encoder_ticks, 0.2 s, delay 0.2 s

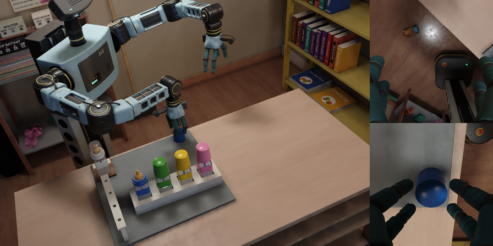R joints 84 14 -92 85 -96 86 111, 467 2 71, 0 -1 -100, -77 64 0, 43, tips 19 -30 131, 19 30 131, -19 29 132, -19 -30 132. L joints 106 45 -90 78 -81 103 -56, 539 268 254, 0 0 -100, 0 -100 0, 112, tips 19 66 131, 19 -66 131, -19 -66 131, -19 66 131. Torso joints 679. Base. Camera 1146 -994 1107, -41 64 -64, 88 45 -11
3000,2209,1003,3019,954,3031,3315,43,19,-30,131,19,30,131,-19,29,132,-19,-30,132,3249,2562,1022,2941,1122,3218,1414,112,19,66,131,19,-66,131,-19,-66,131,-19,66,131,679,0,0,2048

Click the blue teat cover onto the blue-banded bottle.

2977,2204,985,3008,932,3004,3312,28,19,-22,131,19,21,132,-19,20,132,-19,-20,132,3249,2562,1022,2941,1122,3218,1414,112,19,66,131,19,-66,131,-19,-66,131,-19,66,131,679,0,0,2048
